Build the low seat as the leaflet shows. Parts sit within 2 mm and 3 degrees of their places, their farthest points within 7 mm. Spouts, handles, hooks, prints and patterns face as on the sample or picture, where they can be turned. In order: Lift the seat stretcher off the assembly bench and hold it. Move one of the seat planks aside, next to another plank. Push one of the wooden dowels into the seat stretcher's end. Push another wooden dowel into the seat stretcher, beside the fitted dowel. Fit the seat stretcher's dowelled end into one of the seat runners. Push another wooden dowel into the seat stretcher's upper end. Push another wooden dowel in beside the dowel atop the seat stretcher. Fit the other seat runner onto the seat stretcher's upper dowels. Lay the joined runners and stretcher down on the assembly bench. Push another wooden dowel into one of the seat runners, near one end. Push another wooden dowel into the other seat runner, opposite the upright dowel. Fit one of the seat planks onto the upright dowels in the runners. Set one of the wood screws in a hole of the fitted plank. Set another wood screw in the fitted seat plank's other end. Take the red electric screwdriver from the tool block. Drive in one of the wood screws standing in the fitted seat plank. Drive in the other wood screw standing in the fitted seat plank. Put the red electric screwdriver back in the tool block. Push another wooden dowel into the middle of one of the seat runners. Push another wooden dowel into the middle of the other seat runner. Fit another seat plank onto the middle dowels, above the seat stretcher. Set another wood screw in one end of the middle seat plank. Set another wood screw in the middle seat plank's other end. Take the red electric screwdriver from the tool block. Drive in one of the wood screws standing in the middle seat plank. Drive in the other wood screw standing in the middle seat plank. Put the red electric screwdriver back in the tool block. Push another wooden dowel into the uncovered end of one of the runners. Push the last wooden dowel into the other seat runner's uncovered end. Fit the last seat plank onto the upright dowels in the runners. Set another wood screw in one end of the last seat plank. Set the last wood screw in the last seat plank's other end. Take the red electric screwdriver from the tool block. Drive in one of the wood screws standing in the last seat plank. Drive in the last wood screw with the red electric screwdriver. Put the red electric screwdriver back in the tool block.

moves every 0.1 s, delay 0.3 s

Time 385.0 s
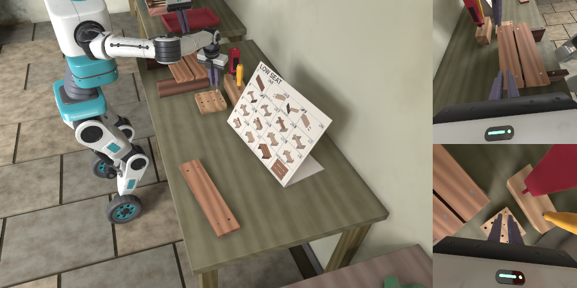C545 R500732583508599515588500453016e460645509 L463710668526571434407500463010e372649715

hold
R500500500
hold
R501503502
R502507504
R503510505
R503512505
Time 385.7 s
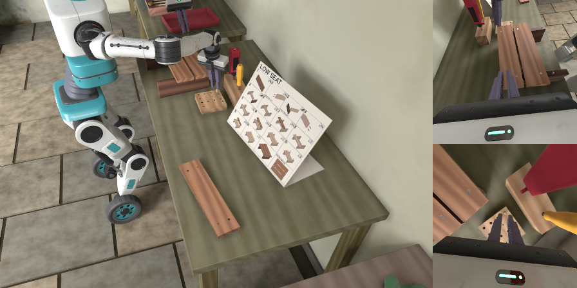C545 R501733582508599515588500453016e460646509 L463710668526571434407500463010e372649715

R501513503
R501511501
R500506500
R500502500
